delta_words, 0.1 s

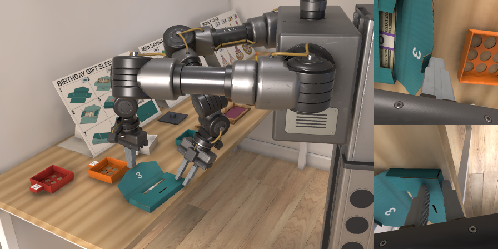R -38 707 1082, -48 87 -11, 75 34 -57, 20. L -197 666 1112, -2 100 1, -80 -2 60, 0. Base. Camera 736, -2 43 90, 100 4 0

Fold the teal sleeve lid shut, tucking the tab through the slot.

R left 1 down 6 tipright 1 close 1 L right 17 up 12 near 14 tipaway 2 tipleft 2 open 15 B500500500
